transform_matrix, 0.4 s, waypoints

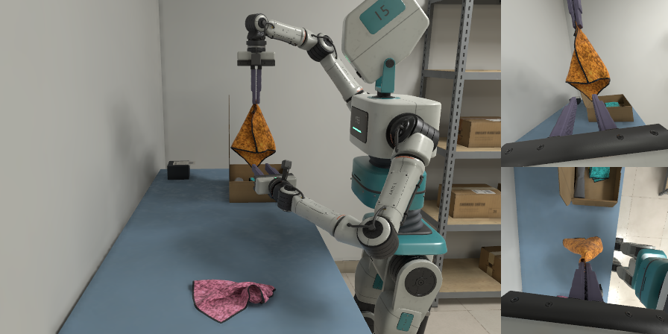R 471 -154 469, 0 0 -100, -100 6 0, 2. L 456 -62 247, 27 -96 12, -96 -27 -1, 36. Base. Camera 527 1413 611, -2 -97 -24, -100 2 0
right matrix: -0.056 -0.998 -0.003 0.471 -0.998 0.056 -0.003 -0.154 0.004 0.002 -1.000 0.469; gripper: 0.002
left matrix: -0.039 -0.962 0.269 0.456 0.116 -0.272 -0.955 -0.062 0.993 -0.006 0.122 0.247; gripper: 0.036
base: 0.000 0.000 0.000

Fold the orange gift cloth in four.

right matrix: -0.268 -0.963 -0.004 0.480 -0.963 0.268 -0.003 -0.148 0.004 0.003 -1.000 0.477
left matrix: -0.085 -0.948 0.307 0.467 0.238 -0.318 -0.918 -0.079 0.968 -0.005 0.252 0.252
